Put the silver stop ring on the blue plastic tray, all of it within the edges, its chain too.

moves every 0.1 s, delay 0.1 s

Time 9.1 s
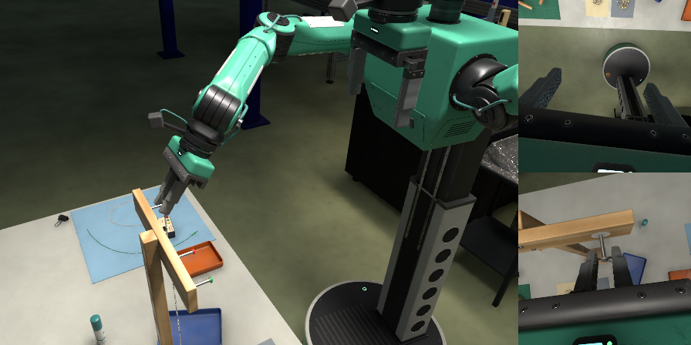C533 R453625412449582472451500587019e510572516 L544565397500600500464500593110e635523382

R508499509
R507498513
R505498517
R504498519
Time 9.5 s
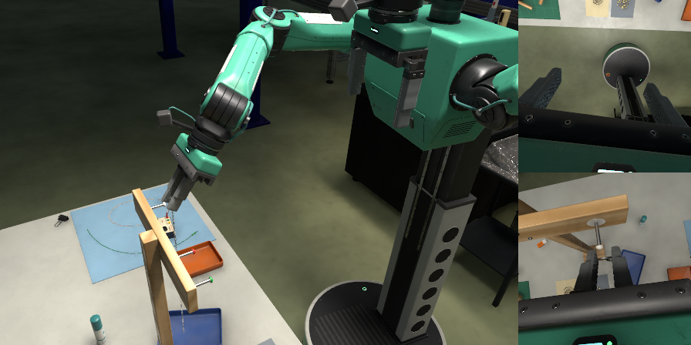C533 R456625416449582472451500587019e507569521 L544565397500600500464500593110e635523382

R502498520
R500498519
R498498518e494496513
R497498517e495495512
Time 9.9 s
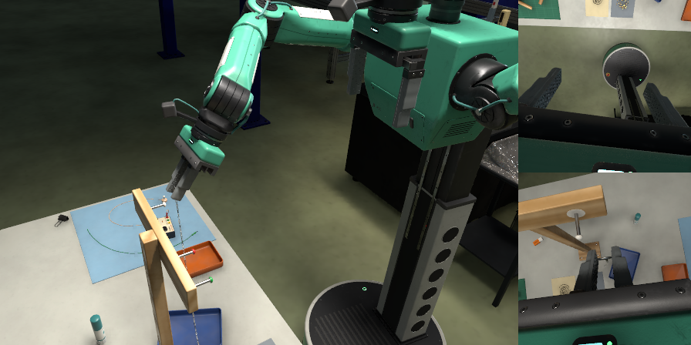C533 R457624423449582472451500587019e503566529 L544564397500600500464500593110e635523382

R497498517
R497498517
R495498517
R496498515
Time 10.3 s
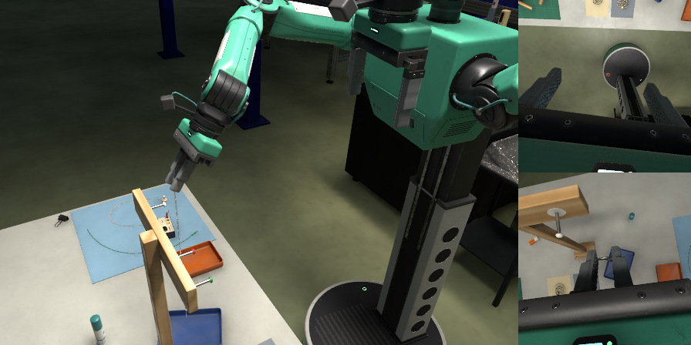C533 R455624430450582472451500587019e500563536 L544565397500600500464500593110e636523382

R498499511
R499499507
hold
hold
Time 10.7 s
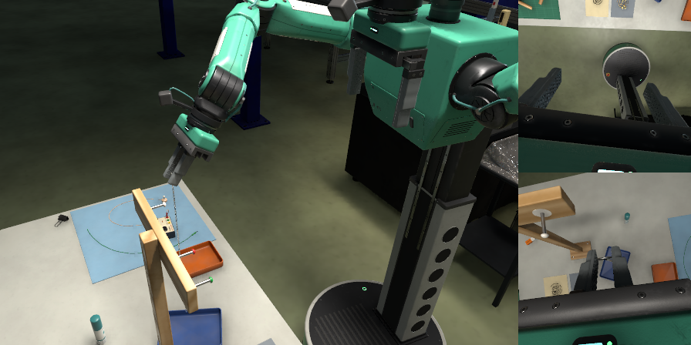C533 R454624434450582472451500587019e498563540 L544564397500600500464500593110e636523382

R501499502
hold
hold
hold
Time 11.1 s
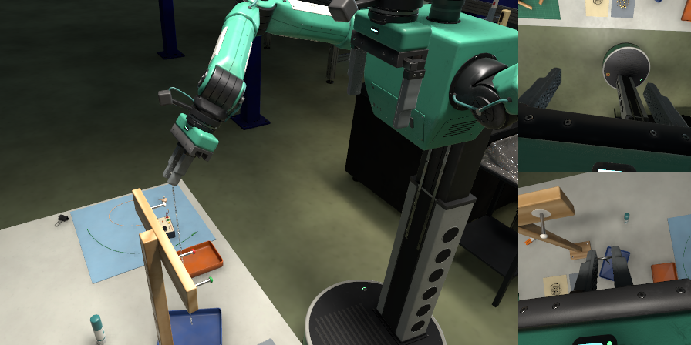C533 R453624435450582472451500587019e498563540 L544565397500600500464500593110e636523382

hold
hold
hold
hold
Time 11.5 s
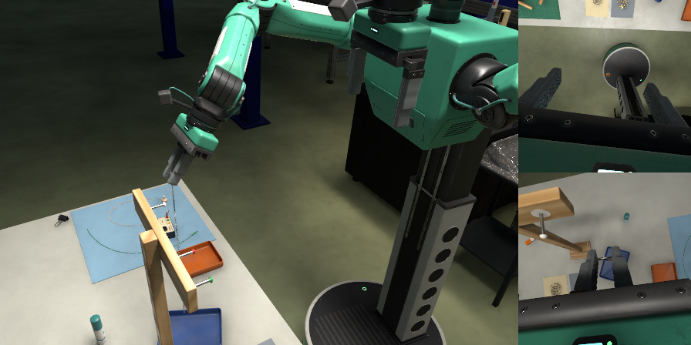C533 R453624435450582472451500587019e498563540 L544565397500600500464500593110e636523382

hold
hold
hold
hold
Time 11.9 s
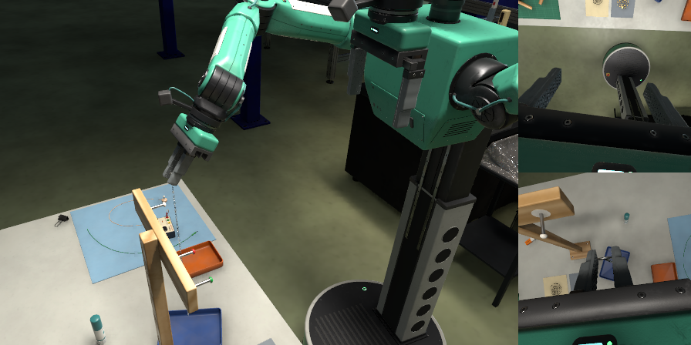C533 R453624435450582472451500587019e498563540 L544565397500600500464500593110e636523382

hold
hold
hold
hold
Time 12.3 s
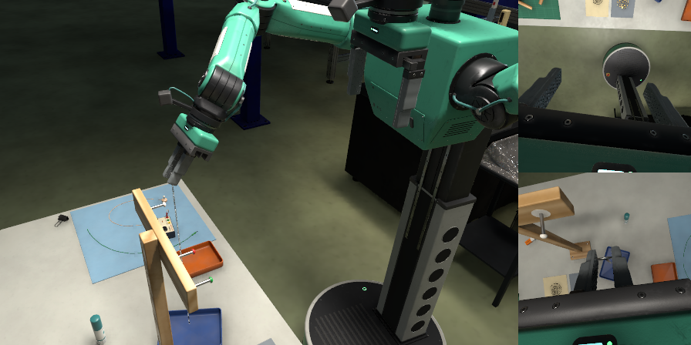C533 R453624435450582472451500587019e498563540 L544565397500600500464500593110e636523382

hold
hold
hold
hold
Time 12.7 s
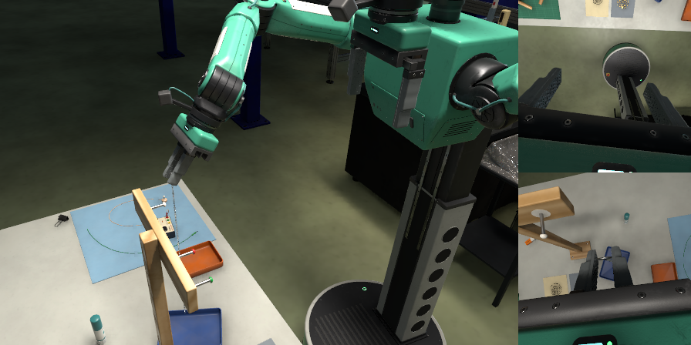C533 R453624435450582472451500587019e498563540 L544565397500600500464500593110e636523382

hold
hold
hold
hold
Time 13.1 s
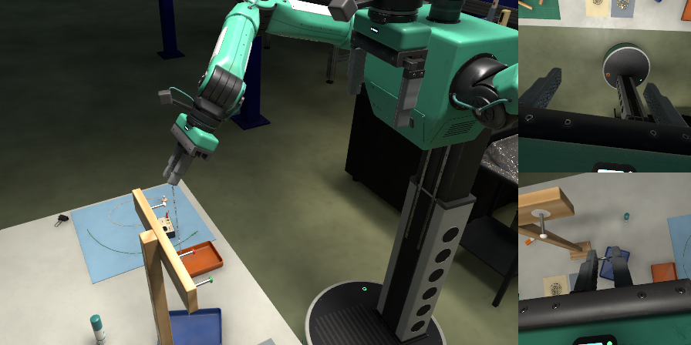C533 R453624435450582472451500587019e498563540 L544565397500600500464500593110e636523382

hold
hold
hold
hold
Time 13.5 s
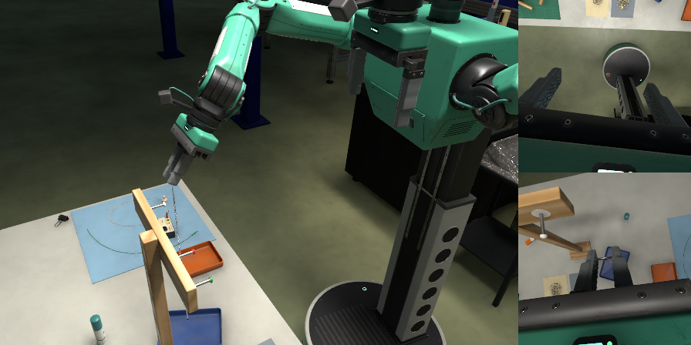C533 R453624435450582472451500587019e498563540 L544565397500600500464500593110e636523382

hold
hold
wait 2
R501503502e500506498 L501503502e497504500
R501509502e500513498 L501509502e497511500
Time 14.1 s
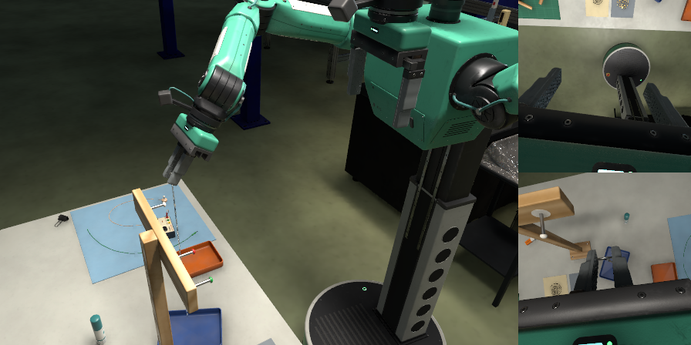C533 R453624435450582472451500587019e498563540 L544565397500600500464500593110e636523382

R501516502e500520498 L501516502e497517500
R501521501e500523498 L501521501e497520500
R501524501e500525497 L501524502e497522499
R501522502e500524498 L501522502e497521499
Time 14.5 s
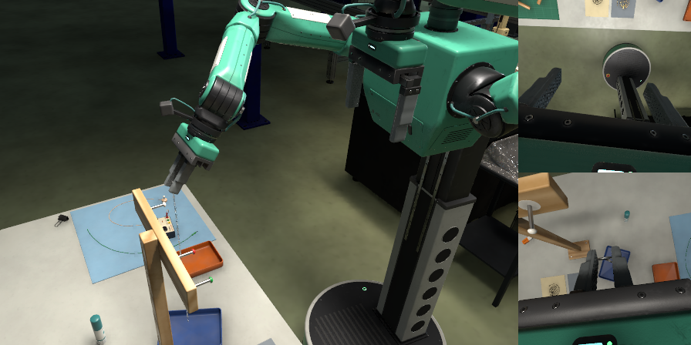C533 R453631435450582472451500587019e498569540 L544572397500600500464500593110e636530382

R501519502e500522498 L501519502e497520500
R501517502e500521498 L501518502e497519500
R501516502e501521498 L501517502e496519500
R501517502e500522498 L501517502e496519501
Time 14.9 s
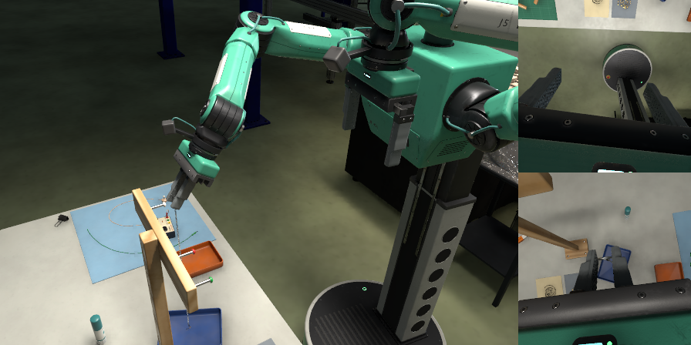C533 R453641435450582472451500587019e498578540 L544581397500600500464500593110e636539382

R501520501e500523498 L501519502e497520500
R501519501e500522497 L501519502e497520500
R501518502e501522498 L501519502e496520500
R501518502e500522498 L501518502e496520501
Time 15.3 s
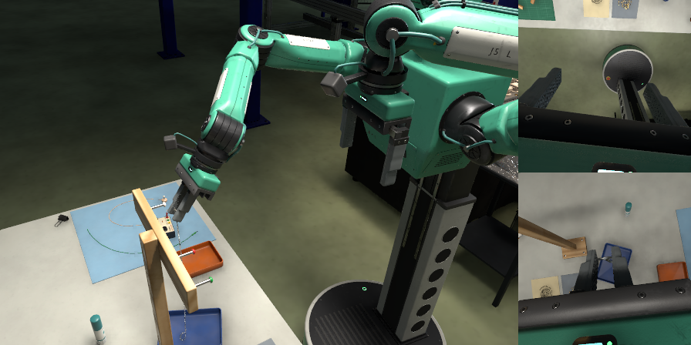C533 R454650435450582472451500587019e498587540 L544590397500600500464500593110e636547382

R501519502e500523498 L501518502e496520501
R501516501e501521498 L501515502e496519501
R501510501e501517498 L501510502e496515501
Le496507501
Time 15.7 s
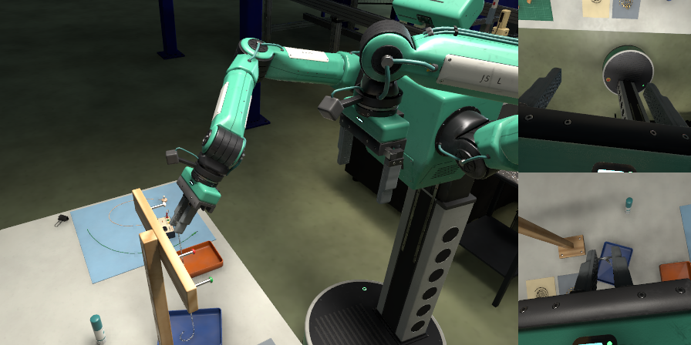C533 R454658435450582472451500587019e498596540 L544598397500600500464500593110e636556382

L501500502
L501499502
hold
hold
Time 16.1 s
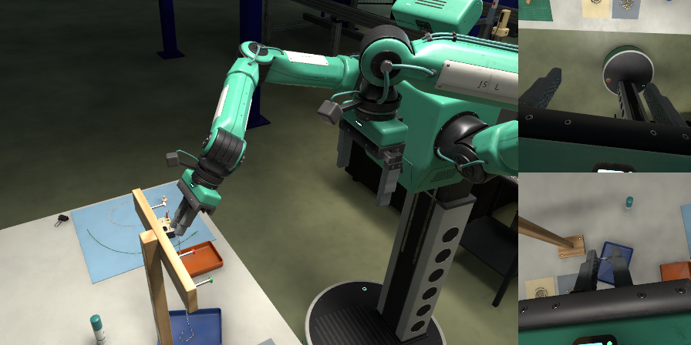C533 R454659435450582472451500587019e498597540 L544599397499600500464500593110e636558382

hold
hold
R501506502
R501515502
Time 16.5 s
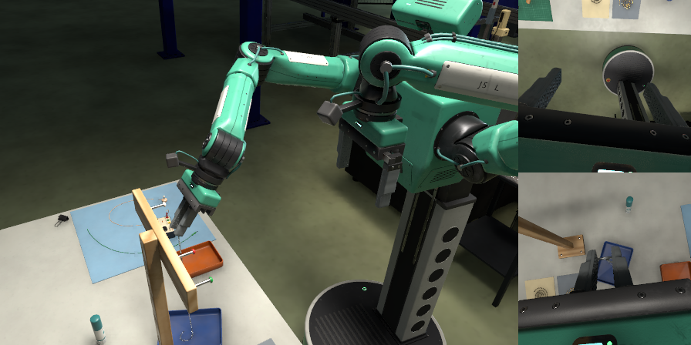C533 R454659435450582472451500587019e498598540 L544599397500600500464500593110e635558382

R500524502499500500500
R500530501
R500540501
R501547501
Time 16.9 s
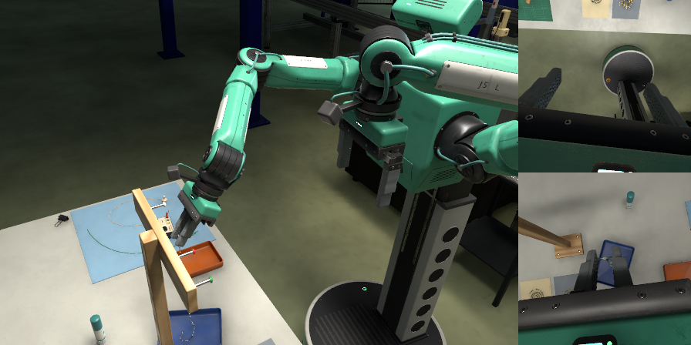C533 R453669435450582472451500587019e497603539 L544599397500600500464500593110e635558382

R501550501
R500549501
R501550501
R501550502
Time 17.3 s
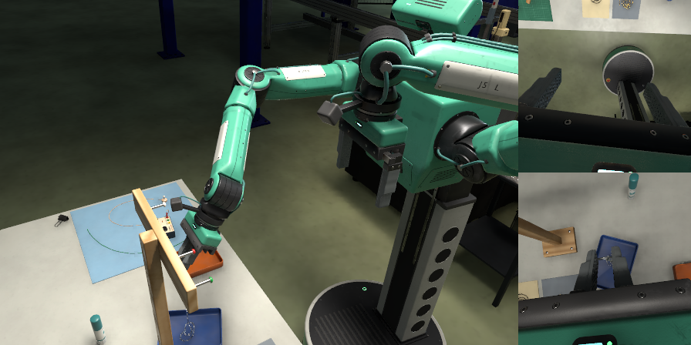C533 R453691434450582472451500587019e497615536 L544599397500600500464500593110e636558382

R501550502
R501549501
R501549500
R501549501
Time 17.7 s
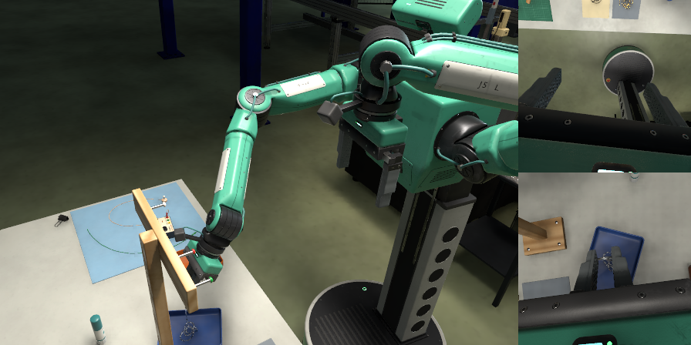C533 R453714434450582472451500587019e499629532 L544599397500600500464500593110e636558382

R501549501
R501548502
R502541501
R501534501
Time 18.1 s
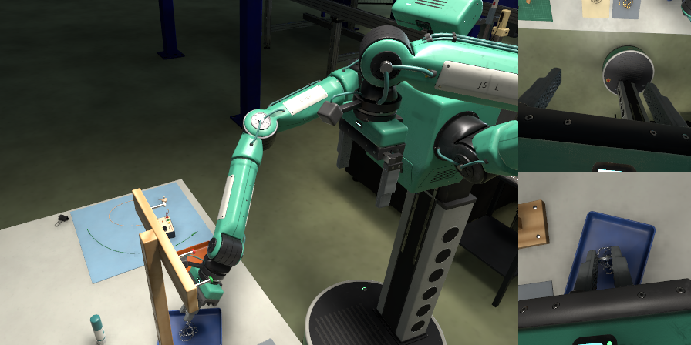C533 R453736434450582472451500587019e505645527 L544599397500600500464500593110e635558382

R501526502
R501518502
R501508501
hold
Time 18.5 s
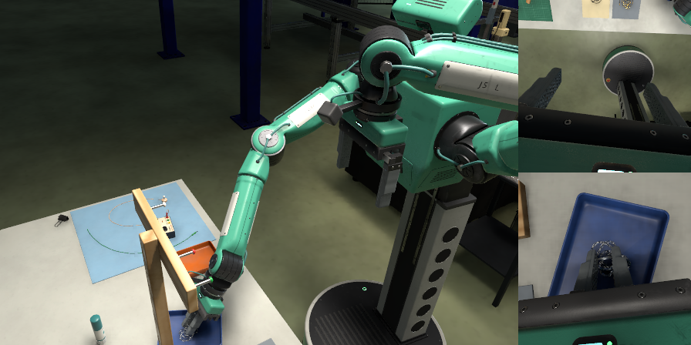C533 R453749434450582472451500587019e511655523 L544599397500600500464500593110e635558382

hold
R501499502
R501499502500501500515
hold
R501500501
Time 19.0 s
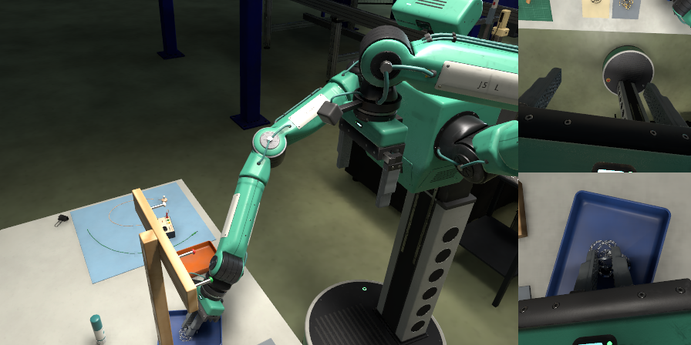C533 R453749434449582472451500587022e511655523 L544599397500600500464500593110e635558382

hold
R502497502499500500504
R503489503
R504478504500500500507
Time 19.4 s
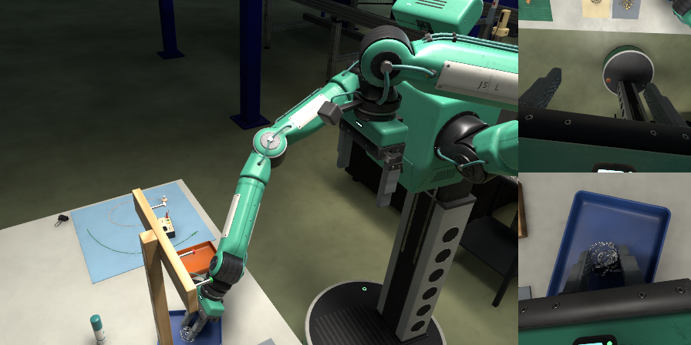C533 R453749434449582472452500588038e511655523 L544599397500600500464500593110e635558382

R509465507
R517457510500499500505
R522457514
R525461516
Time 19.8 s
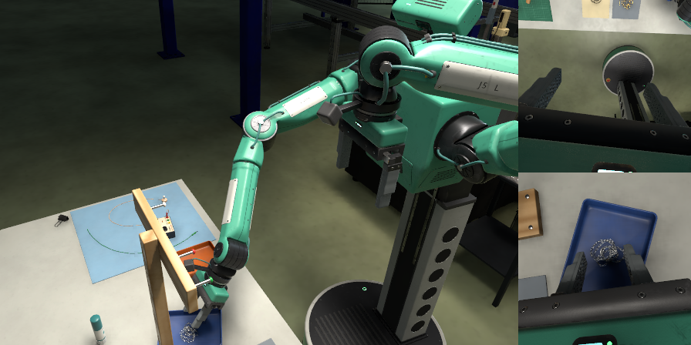C533 R457736437449581471451500587050e503643530 L544600397500600500464500593110e635558382

R523470514
R518479511
R510489507
hold
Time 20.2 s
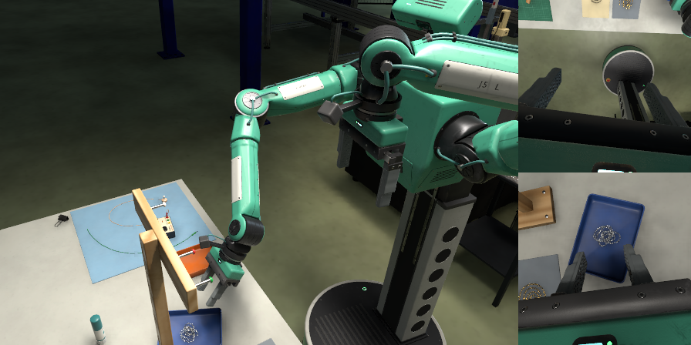C533 R467722442450581471451501587050e497630538 L544599397500600500464500593110e635558382

hold
hold
hold
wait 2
R500499500
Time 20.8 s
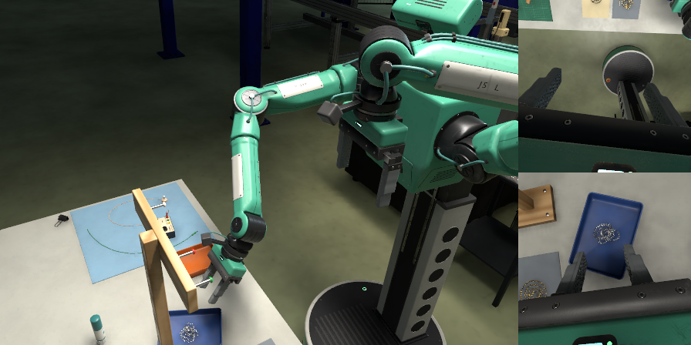C533 R467722442450582471451500587050e497630538 L544599397500600500464500593110e635558382

hold
hold
hold
hold
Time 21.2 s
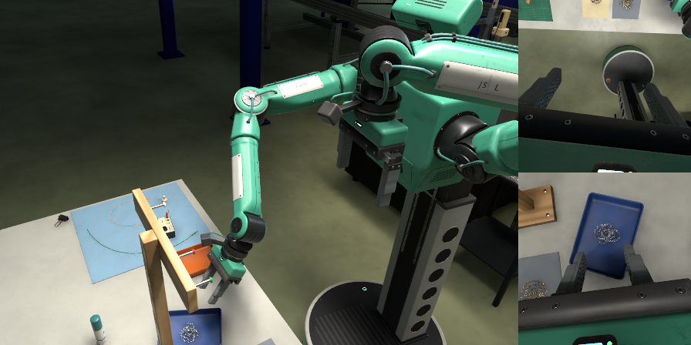C533 R467722442450582471451500587050e497630538 L544599397500600500464500593110e635558382

hold
hold
hold
hold
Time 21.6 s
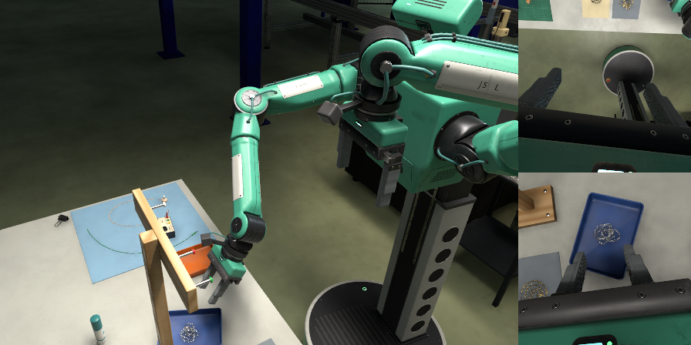C533 R467722442450582471451500587050e497630538 L544599397500600500464500593110e635558382

hold
hold
hold
hold
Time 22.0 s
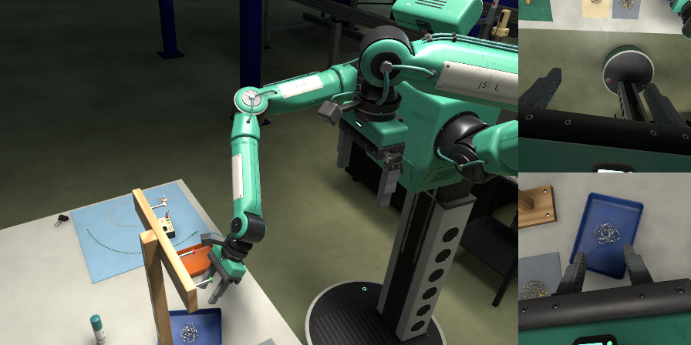C533 R467722442450582471451500587050e497630538 L544599397500600500464500593110e635558382

done
